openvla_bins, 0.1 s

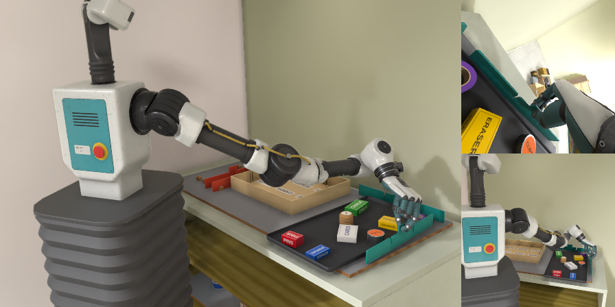R 478 203 1392, -16 99 -4, 67 8 -74, 0, tips 15 39 123, 24 52 126, 6 52 124, -10 40 62, -21 40 55. Base. Camera 689, -6 -96 -29

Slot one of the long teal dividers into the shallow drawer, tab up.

128 128 128 128 128 128 0 128 128 128 128 128 128 128 128 128 128 128 128 128 128 128 128 128 128
